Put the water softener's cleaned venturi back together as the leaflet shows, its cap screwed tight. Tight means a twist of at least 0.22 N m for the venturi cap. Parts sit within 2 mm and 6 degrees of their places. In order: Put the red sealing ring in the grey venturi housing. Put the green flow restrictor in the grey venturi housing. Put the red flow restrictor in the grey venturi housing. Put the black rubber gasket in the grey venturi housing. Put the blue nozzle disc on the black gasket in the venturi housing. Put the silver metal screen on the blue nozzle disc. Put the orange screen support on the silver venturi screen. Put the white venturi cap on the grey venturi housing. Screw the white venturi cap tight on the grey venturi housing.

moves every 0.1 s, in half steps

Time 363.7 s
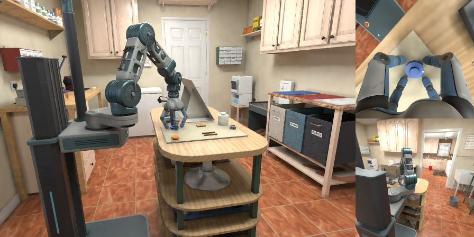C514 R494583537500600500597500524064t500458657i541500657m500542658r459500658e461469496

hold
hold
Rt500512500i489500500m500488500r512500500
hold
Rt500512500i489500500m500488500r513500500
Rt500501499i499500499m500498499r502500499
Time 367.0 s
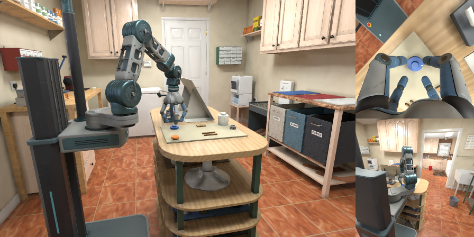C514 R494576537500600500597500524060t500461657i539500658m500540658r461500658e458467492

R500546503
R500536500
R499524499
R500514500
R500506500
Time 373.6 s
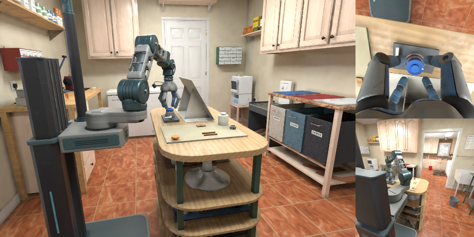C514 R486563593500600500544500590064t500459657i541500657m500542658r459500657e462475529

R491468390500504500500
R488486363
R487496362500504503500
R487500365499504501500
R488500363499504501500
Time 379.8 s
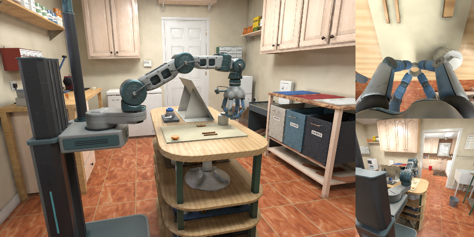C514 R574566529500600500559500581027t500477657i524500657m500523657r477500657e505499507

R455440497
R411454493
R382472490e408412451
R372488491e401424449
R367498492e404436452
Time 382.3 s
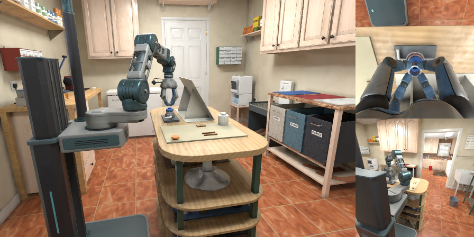C514 R486561594500600499558501581027t500477657i524500657m500523657r477500657e462474529

R501512504
hold
hold
hold
R500506497
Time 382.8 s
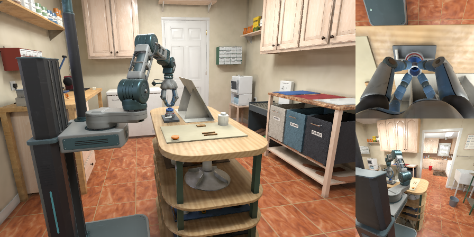C514 R486562594500600500558500581027t500477657i524500657m500523657r477500657e462475530

R500512497
R501514499
R500512500
R500510500
R500506500
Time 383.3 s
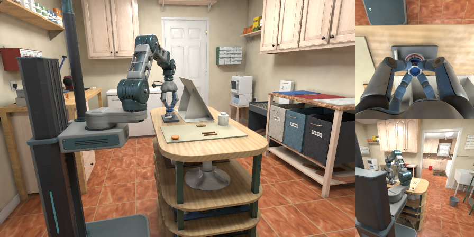C514 R486565594500600500558500581027t500477657i524500657m500523657r477500657e463475530

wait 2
Rt500505498i492500497m500491496r508500496
Rt500502499i497500499m500497499r503500499
Rt500499500i501500500m500501500r499500500
Rt500497500i503500500m500503500r497500500
Rt500495500i505500500m500505500r495500500
Rt500489500i512500500m500512500r488500500
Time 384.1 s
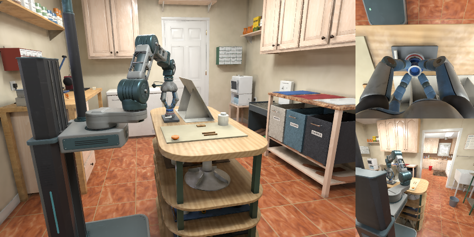C514 R486565594500600500558500581034t500473657i527500657m500526657r474500657e463475530

Ri509500500m500510500r490500500
hold
hold
hold
R500496500
R500470500
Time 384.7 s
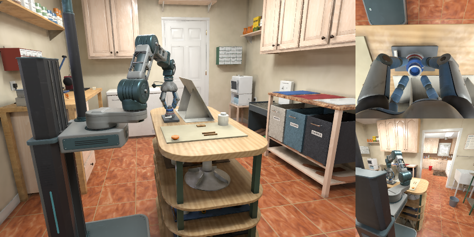C514 R486565594500600500558500581053t500464657i536500657m500536657r464500657e463475530

R499448490
R492458437
R487486380500502500500
R486506355500504500500
R486512357499504501500
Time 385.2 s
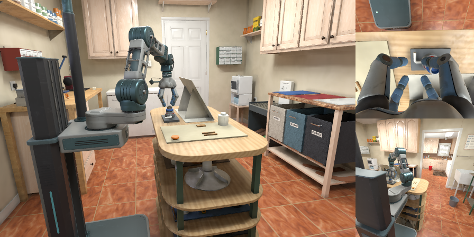C514 R484558574501600501559499580053t500464657i536500657m500536657r464500657e458468511

R490516365
R495516362499504501500
R504516360
R510516363499504501500
R519516365
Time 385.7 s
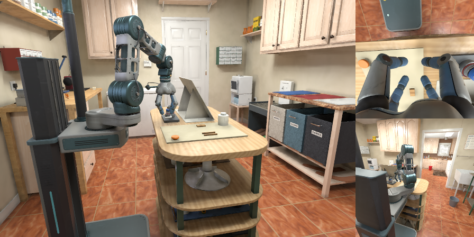C514 R484562538501600501562499579053t500464657i536500657m500536657r464500657e450463484

R525516365499504501500
R531516366499504501500
R535516370499504501500
R536516377
R532518389
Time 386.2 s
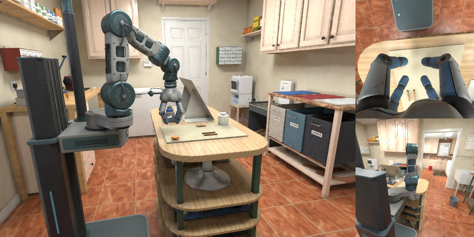C514 R492567504500600501564500577053t500464657i536500657m500536657r464500657e442462469

R522530422499502499500
R512540457
R505532485
R503514497
hold
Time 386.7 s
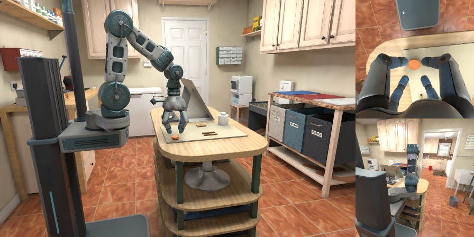C514 R495574492500600500565500576053t500464657i536500657m500536657r464500657e445463468

hold
hold
R500500500
R500514500e509506498
R501536499
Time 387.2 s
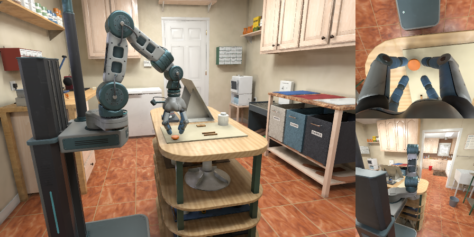C514 R495576493500600500565500576053t500464657i536500657m500536657r464500657e445463468

R500544497
R500538500
R500522500
R499508499500502500500
hold
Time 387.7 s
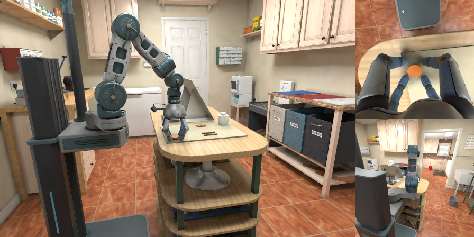C514 R495583492500600500565500576053t500464657i536500657m500536657r464500657e451465471

hold
Rt500505500i495500500m500494500r505500500
Rt500511500i489500500m500488500r511500500
Rt500511500m500488500r511500500
Rt500511500i489500500m500489500r512500500
Rt500501499i499500499m500497498r502500499
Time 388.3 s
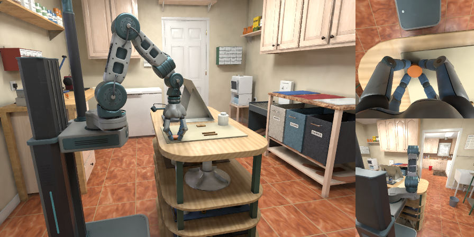C514 R495582492500600500565500576034t500474658i527500658m500527659r473500658e450465471

Rt500503497i494500496m500492495r506500496
Rt500507495i490500494m500487493r511500493
Rt500507497m500489495r511500495
Ri491500497r510500496
R500492500
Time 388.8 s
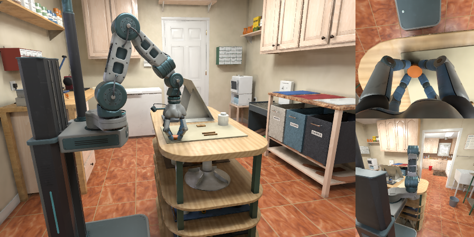C514 R495583492500600500565500576034t500474657i526500656m500526657r474500656e450465471

R500482500
R500468500
R500456500
R500456500
R500464500
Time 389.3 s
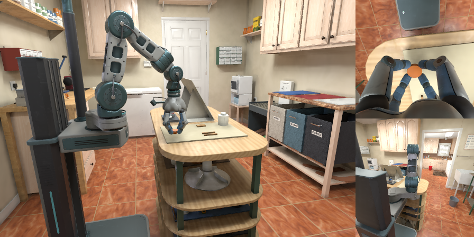C514 R495574492500600500565500576034t500474657i526500657m500526657r474500656e445463468

R500478500
hold
hold
hold
R495484521
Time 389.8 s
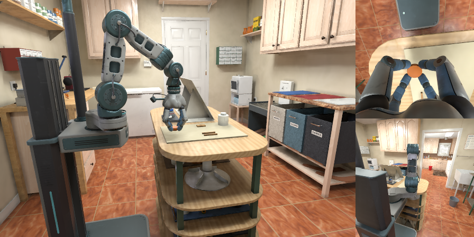C514 R495571492500600500565500576034t500474657i526500657m500526657r474500656e443463467

R487468546500498500500
R477468582
R469478610500496500500
R466484627
R465484630500496500500
